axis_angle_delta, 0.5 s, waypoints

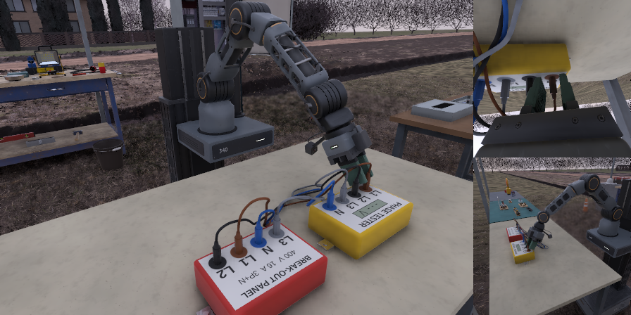R 685 1 933, 52 12 -85, -23 97 0, 27. Base. Camera 995 -531 1231, -76 50 -40, 56 83 -3

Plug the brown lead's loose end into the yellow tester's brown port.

position: -2.5 -0.6 4.0; rotation: -0.46 -0.67 0.59 0.1
base: 0.0 0.0 0.0
